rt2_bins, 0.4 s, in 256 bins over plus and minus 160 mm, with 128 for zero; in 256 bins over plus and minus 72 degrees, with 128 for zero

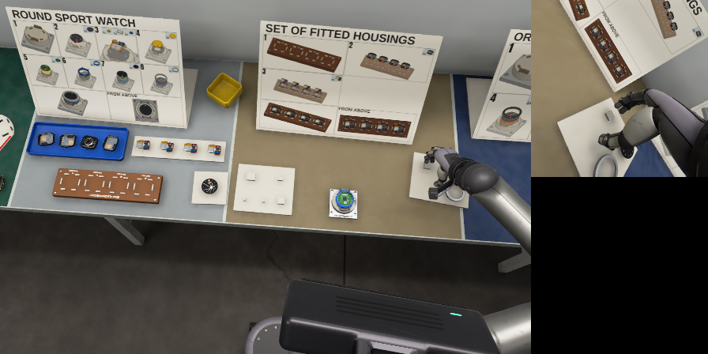R 495 -309 63, -1 1 -100, 99 11 -1, 49, tips 13 9 105, 20 71 106, 5 70 105, -8 34 55. Base. Camera 65 110 1165, 36 0 -93, -3 -100 -1

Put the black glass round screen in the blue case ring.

0 137 90 119 128 127 156 99 128 128 128 128 128 128 128 128 128 128 128 128 128 128 128
